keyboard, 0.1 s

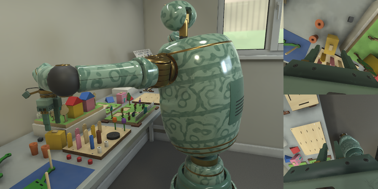R 221 214 1483, 0 100 1, 92 0 -38, 22. L -387 326 827, 0 100 -1, 11 1 99, 70. Base. Camera 420, -1 25 97, 100 5 0

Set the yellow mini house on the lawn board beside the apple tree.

L> d1 f6 w1
